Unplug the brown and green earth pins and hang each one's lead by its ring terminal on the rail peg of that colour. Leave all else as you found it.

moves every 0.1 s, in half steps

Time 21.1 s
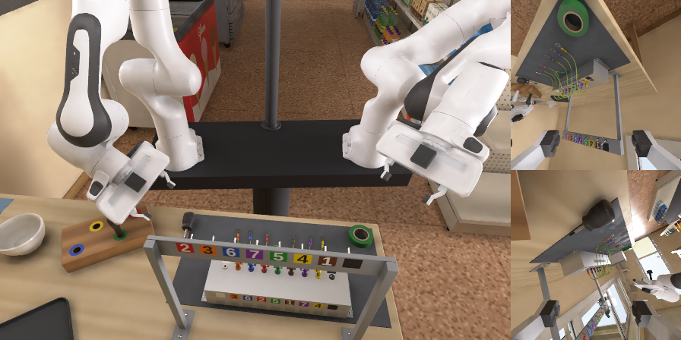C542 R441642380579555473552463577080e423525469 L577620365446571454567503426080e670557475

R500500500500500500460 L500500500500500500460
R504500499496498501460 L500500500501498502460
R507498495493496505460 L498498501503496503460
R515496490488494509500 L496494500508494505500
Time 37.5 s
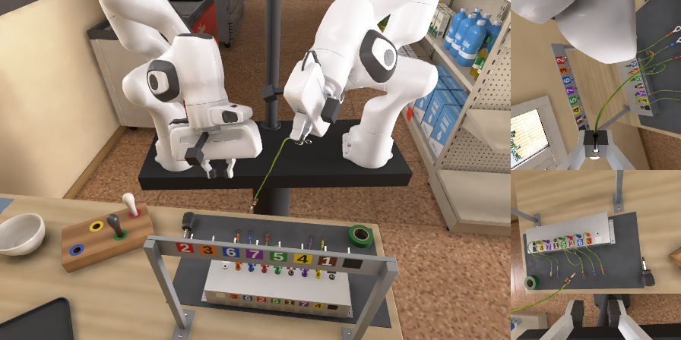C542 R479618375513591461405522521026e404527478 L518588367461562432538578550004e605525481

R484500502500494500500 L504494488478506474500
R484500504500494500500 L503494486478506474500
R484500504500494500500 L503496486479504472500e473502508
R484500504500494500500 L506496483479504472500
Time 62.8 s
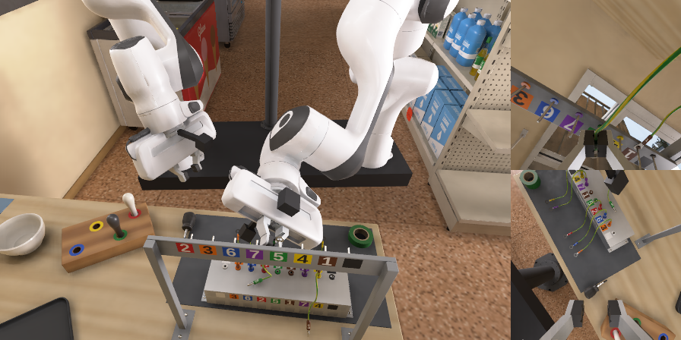C542 R463618377532591472442495418026e397530488 L505609322487503401581558491004e580540439

L497510475
L499506479
L499506485
R500500500
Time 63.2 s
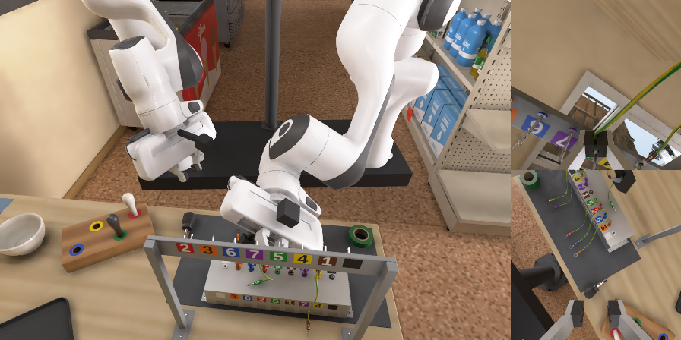C542 R463618377532591472442495418026e397530488 L505610318487503401581558491004e579543436

hold
L502500499
hold
hold
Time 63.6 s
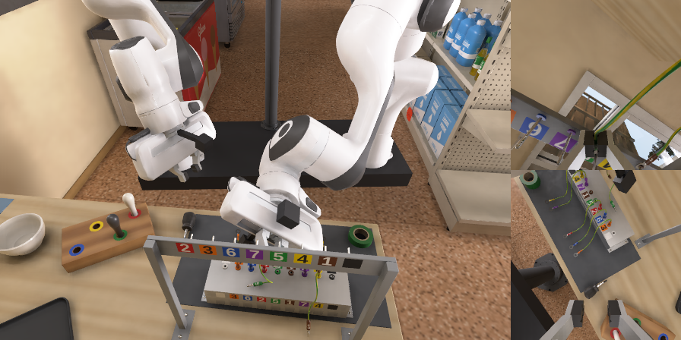C542 R463618377532591472442495418026e397530488 L505611317487503401581558491004e579543435

hold
hold
hold
L500500500499500498510
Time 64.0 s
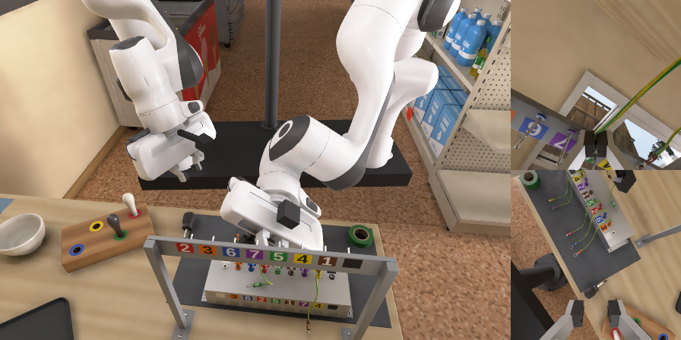C542 R463618377532591472442495418026e397530488 L505611317487503401581558491004e579543435

hold
hold
hold
R500500500500500500540
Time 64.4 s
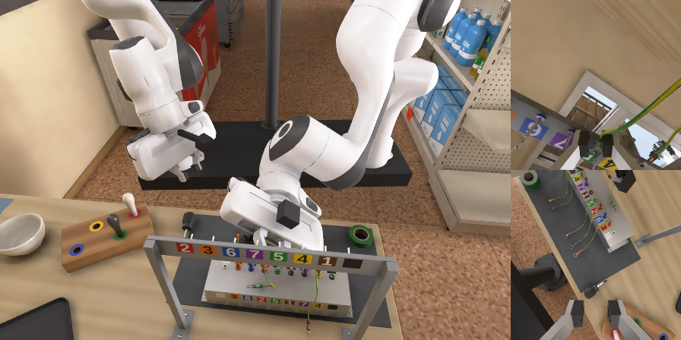C542 R463618377532591472442495418026e397530488 L505611317487502401581558491014e579543435

R500500500500500500540 L500500506
R500500500500500500540 L501500515
R500500500500500500540 L502498529
R500500500500500500540 L505498543500500500540
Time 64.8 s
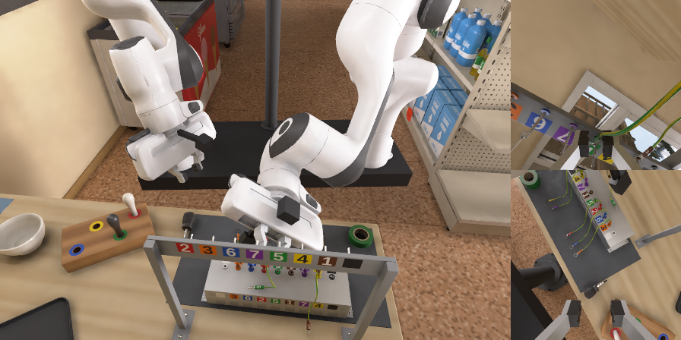C542 R463618377532591472442495418054e397530488 L505611322487502401581558490014e580540439

R500500500500500500537 L507498557503500501540
L506500568504500500540
L507500574506500500540
L509500580508500499540
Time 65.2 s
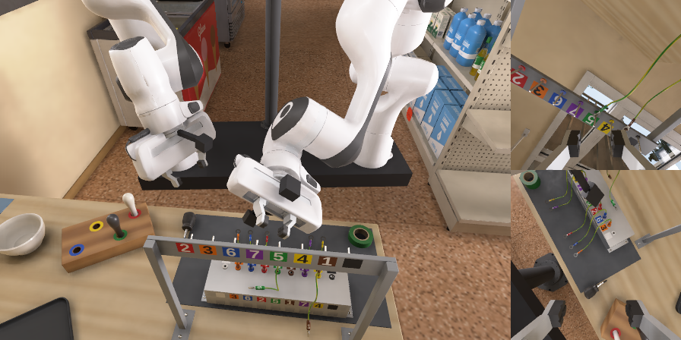C542 R463618377532591472442495418067e397530487 L507611335486505401581558492044e582535446

L508500574510500498537
L507500564510498498500
L504500545508498499500
L503500531
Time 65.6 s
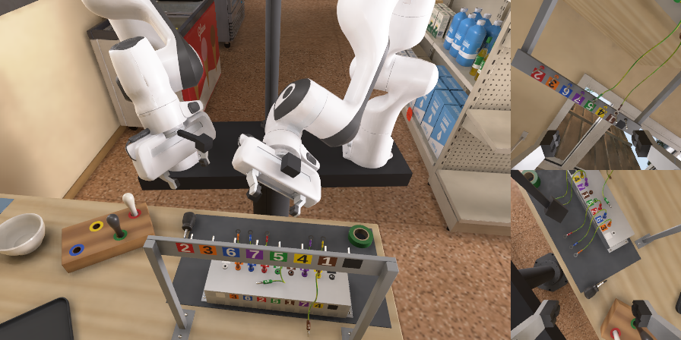C542 R463618377532591472442495418080e397530487 L508610349486512402582558496080e585531456

L503502514502500499500
hold
hold
L500500500
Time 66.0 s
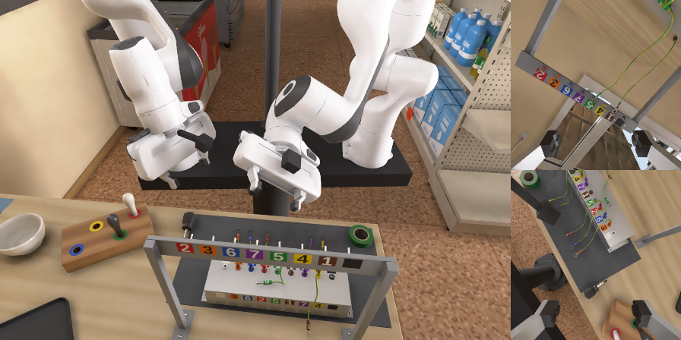C542 R463618377532591472442495418080e397530488 L509611351486513402582558496080e586530457

hold
hold
hold
hold
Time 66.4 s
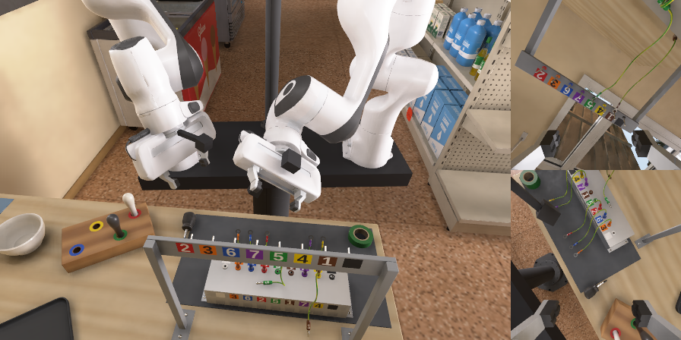C542 R463618377532591472442495418080e397530488 L509611351486513402582558496080e586530457

hold
hold
hold
hold
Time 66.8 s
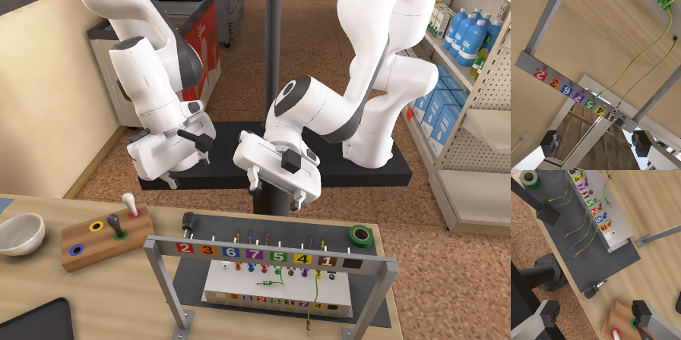C542 R463618377532591472442495418080e397530488 L509611351486513402582558496080e586530457

hold
hold
hold
hold
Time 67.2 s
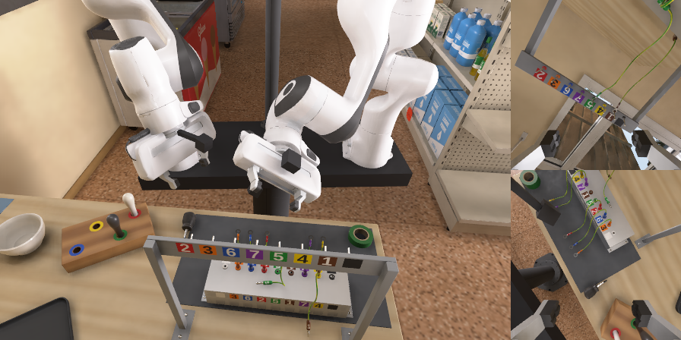C542 R463618377532591472442495418080e397530488 L509611351486513402582558496080e586530457

done
